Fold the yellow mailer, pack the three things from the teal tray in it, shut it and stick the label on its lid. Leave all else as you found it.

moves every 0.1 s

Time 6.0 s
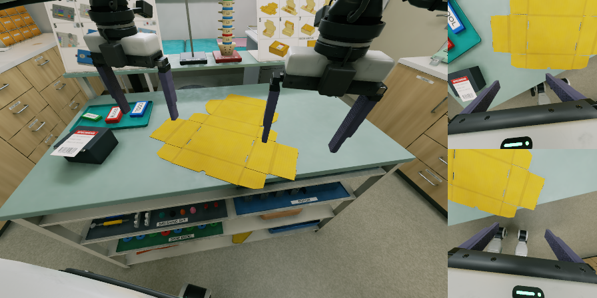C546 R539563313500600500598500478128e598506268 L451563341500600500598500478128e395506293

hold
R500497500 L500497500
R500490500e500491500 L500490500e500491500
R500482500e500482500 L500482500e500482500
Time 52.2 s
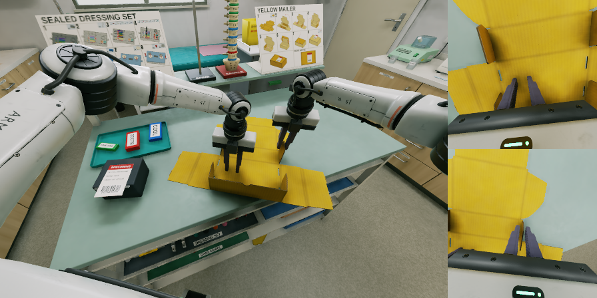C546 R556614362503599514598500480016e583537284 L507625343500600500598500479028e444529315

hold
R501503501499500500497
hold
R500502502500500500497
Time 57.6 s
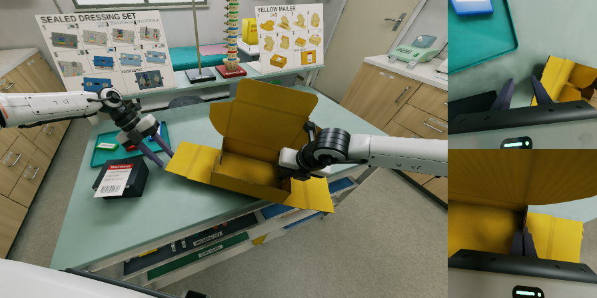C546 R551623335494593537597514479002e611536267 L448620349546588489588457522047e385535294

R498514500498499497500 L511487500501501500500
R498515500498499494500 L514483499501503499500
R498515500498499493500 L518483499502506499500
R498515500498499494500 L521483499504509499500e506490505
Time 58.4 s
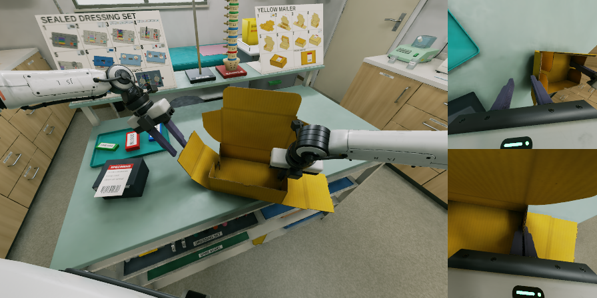C546 R551623335507594534598500479002e604534273 L465604347546588489589454496047e389529297

L538496496506513498500
L538500495504510499500
L537504494502505499500e519496513
L535504494501501500500
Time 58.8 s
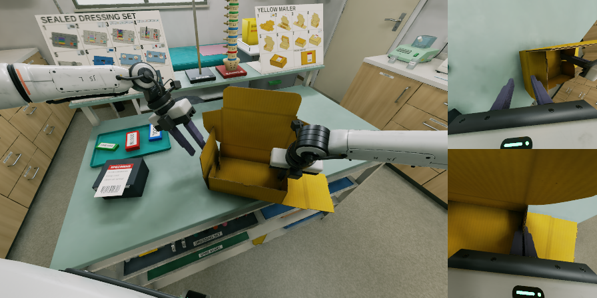C546 R551623335507594534598500479002e604534273 L481602344546588489586453479047e397528302

L530503495
L527505495500500501495
L524510496500500502500
R499515500499499499500 L520516496501501506500
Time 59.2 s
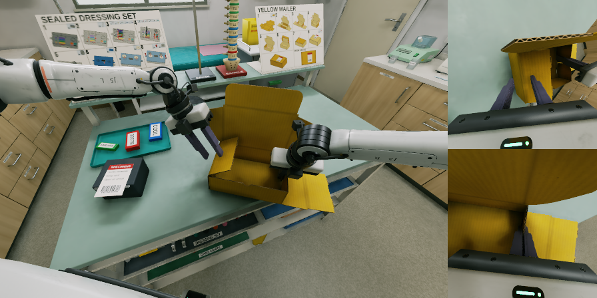C546 R551623335507594534598501478002e605534273 L492604342543590490587456479046e404527306

L514520498503501515500
L507522500505500523500e548479514
R500515499 L501521501506499528500
L497520502507499530500
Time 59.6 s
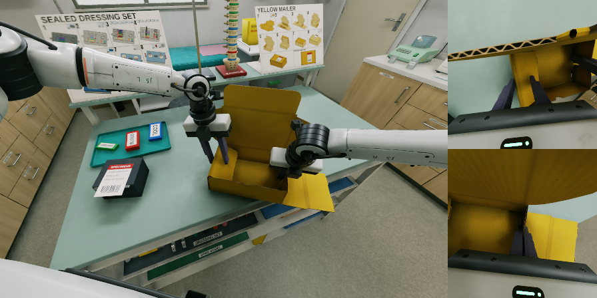C546 R551623335507594534598500479002e604534273 L496611341515599497596485476042e423519311

L495521503507500529500
L492521504506500526500
L493518504504499518500
L495515503502500510477
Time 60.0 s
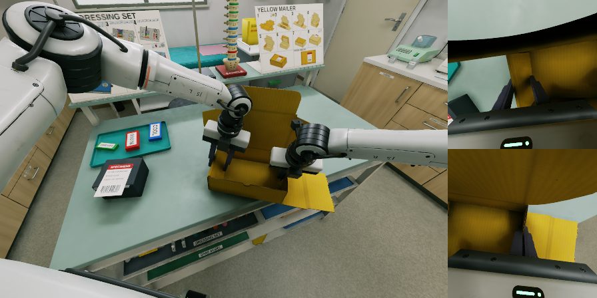C546 R551623335507594534598500479002e604534273 L494618341479598505595522477043e446518313

L497512502501500504500
L497508502
L495505502
L494504502
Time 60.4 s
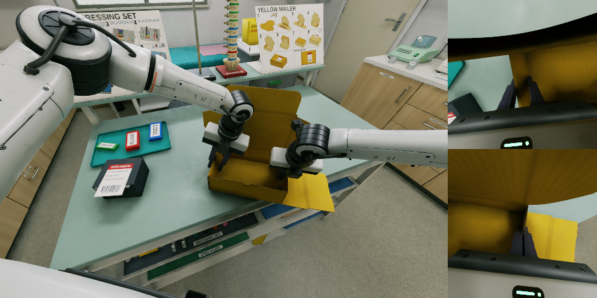C546 R551623335507594534598500478002e605534273 L491619342475597507594526478022e447519313

L498506501e494506502
L495505502e493509503
L494505502
L493505502
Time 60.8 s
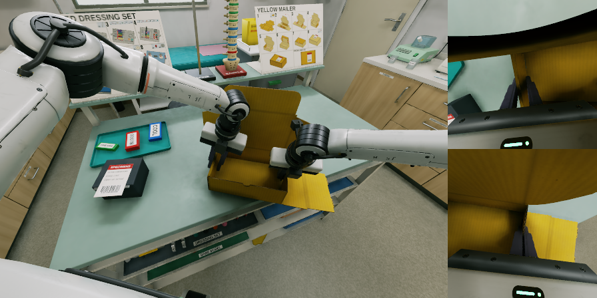C546 R551623335507594534598500479002e604534273 L490619342477597507595524478021e444520313

hold
L493505502499500503500
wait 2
R500513499 L494507502
R500511500 L494508502
R500507500 L496510502499500500500
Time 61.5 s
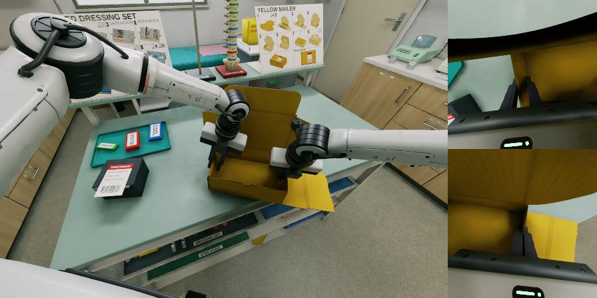C546 R551623335507594534598500479002e604534273 L490619342477597507595524478021e444521313

R501504501 L498510501498500497500
R501501502 L500508500497501491500
R501499502 L503504500496501487490
L503500500496500487481
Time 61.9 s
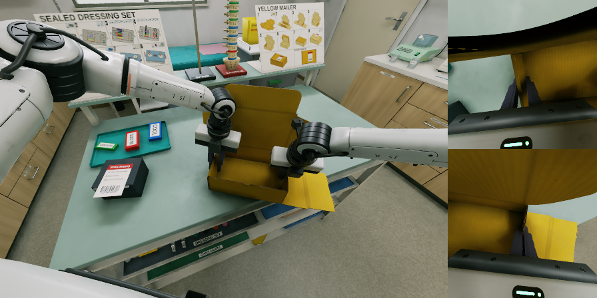C546 R551623335507594533598500480002e604533272 L492621341493600502597507476019e435522313

L502499500497500490500
L501503499499500495500
L500506500
L500506500
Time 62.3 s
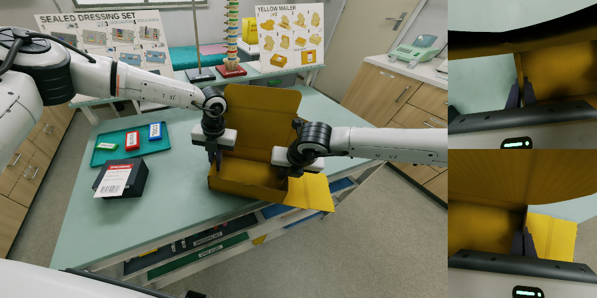C546 R551623335507594533598500480002e604533272 L492621341500600500597500477008e429524313

L500508500
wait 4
L500510500
L500512500
L500514500
L500516500
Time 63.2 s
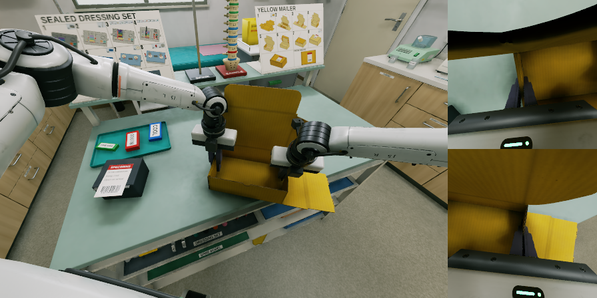C546 R551623335507594532598500479002e604534273 L492621342500600500597500477008e430524314

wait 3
L500517500
hold
hold
L500516500
L500515500
L500513500
L500512500
L500511500
hold
hold
R499500502501499500506 L500511500500501500510
L500511500500501500509
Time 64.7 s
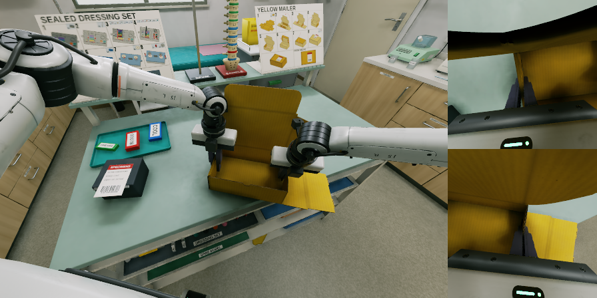C546 R551623335507594532598500479002e604534273 L492621342500600500597500477008e430524314

hold
hold
hold
L500501500501500500500
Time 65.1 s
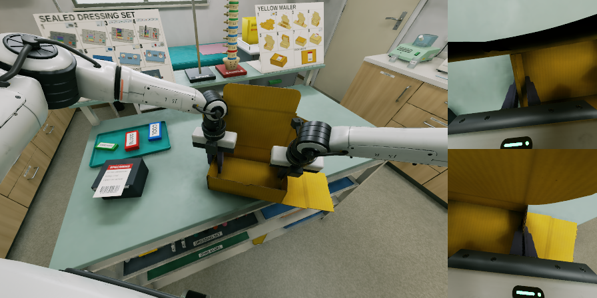C546 R551623335506594533598500480002e604533272 L492624341500600500597500476017e430525313

L499499499503500500500
L498498497506500499500
L498496495510499497500
R501501500501501499500 L497494492514499497500
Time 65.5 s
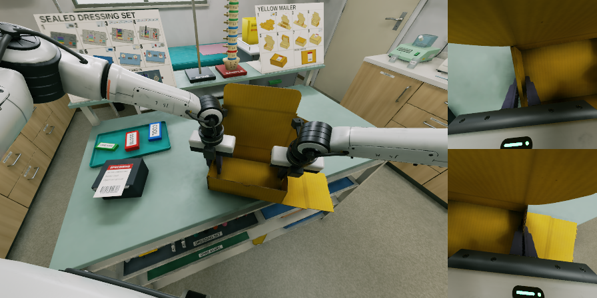C546 R551623335506594533598501480002e604533272 L492623340503599512597500477017e427522312

L497493490517499497500
L497493490518499496500e486493495
Re498497501 L498494491515500496500e487500497
L498496493512500497500
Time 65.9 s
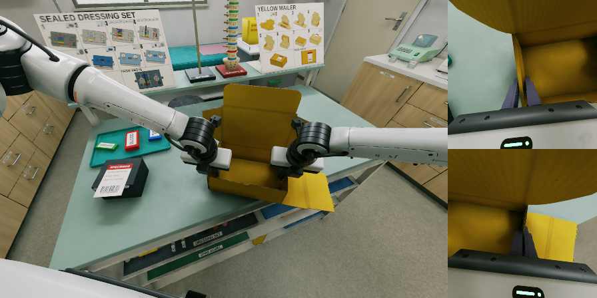C546 R551623335507594533598500480002e604533272 L491620335508593535597500478017e421518310

L499497496507499498496
L500499498503499500500
hold
hold
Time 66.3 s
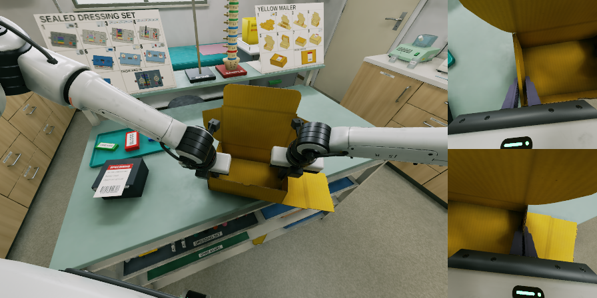C546 R551623335507594533598500480002e604533272 L491619335509591540598500479017e421518310

hold
hold
L500500500500501500497
hold
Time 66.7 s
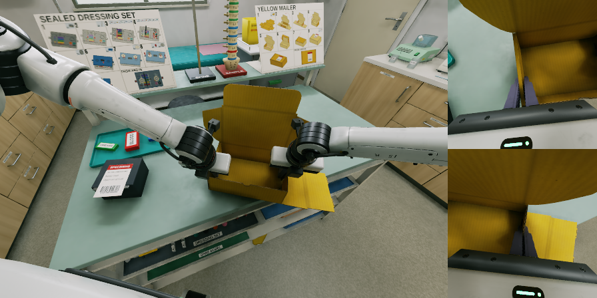C546 R551623335507594533598500480002e604533272 L491619334509591540598500478011e421518310

L500500500500500500497
hold
hold
hold
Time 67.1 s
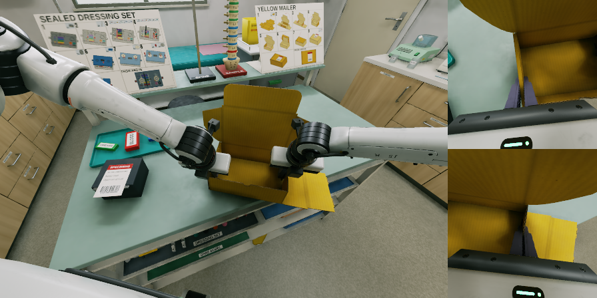C546 R551623335507594533598500480002e604533272 L491619334509591540598500478009e421518310

R500500500500500500524 L500500500500500500497
hold
hold
hold
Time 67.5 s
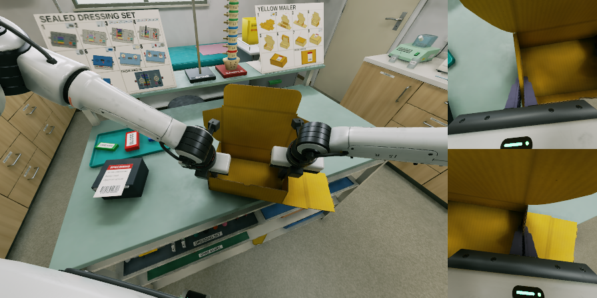C546 R551623335507594533598500480012e604533272 L491619334509591540598500478008e421518310

hold
hold
R500495500
R500484499
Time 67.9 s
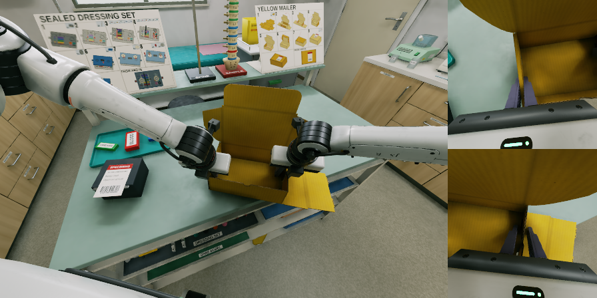C546 R551621335507594533598500480026e604532272 L491619334509591540598500478008e421518310

R500470498
R500457498
R494455498
R485462500
